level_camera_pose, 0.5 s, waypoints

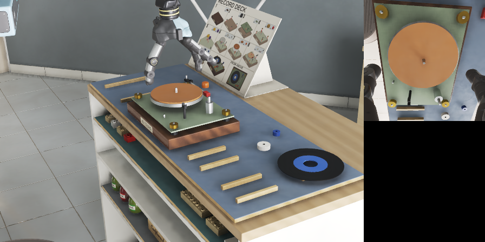R -46 621 1692, 4 100 2, 89 -5 46, 148, tips 0 -87 176, 30 122 159, 0 84 178, -30 124 158. Base. Camera 795, -2 42 91, 100 4 0
R488655673504600502589495546148t500500500i500500500m500500500r500500500 B500500500

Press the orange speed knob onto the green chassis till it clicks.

R490650677505600501584495554114t500515500i500502499m500480500r500501500
